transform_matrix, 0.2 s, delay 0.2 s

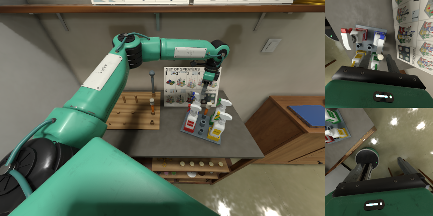R 451 -368 1293, 0 0 -100, 0 -100 0, 110. L 682 76 1115, 0 1 -100, 100 8 1, 47. Base. Head 29 46. Camera 126 37 1488, 61 34 -72, 49 -87 0
right matrix: 1.000 0.000 -0.002 0.451 0.000 -1.000 0.002 -0.368 -0.002 -0.002 -1.000 1.293; gripper: 0.110
left matrix: -0.083 0.997 0.004 0.682 0.996 0.083 0.009 0.076 0.008 0.005 -1.000 1.115; gripper: 0.047
base: 0.000 0.000 0.000
head: 0.508 0.799

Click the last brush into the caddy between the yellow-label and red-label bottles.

right matrix: 1.000 0.000 -0.003 0.452 0.000 -1.000 0.001 -0.367 -0.003 -0.001 -1.000 1.293
left matrix: 0.061 0.998 -0.003 0.638 0.998 -0.061 0.007 0.175 0.007 -0.003 -1.000 1.112; gripper: 0.053
